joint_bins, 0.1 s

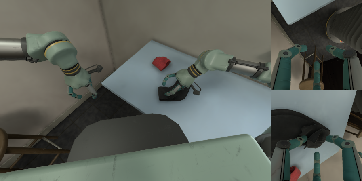R joints 70 69 -85 117 118 -67 -26, 408 -240 864, 4 52 -85, 8 85 52, 59, tips 0 -38 147, 32 18 146, -32 19 146. L joints 105 42 -109 125 -113 92 -75, 401 175 931, 0 1 -100, -63 -78 0, 60, tips 0 38 147, 33 -19 147, -33 -19 147. Torso joints 341. Base. Head -8 56. Camera 95 -11 1363, 55 -8 -83, -14 -99 0

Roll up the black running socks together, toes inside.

135 123 126 127 133 113 131 105 128 128 128 128 128 128 128 128 128 128 128 128 128 128 128 128 108 128 128 128 128 128 128 128 128 128 128 128 128 128 128 128
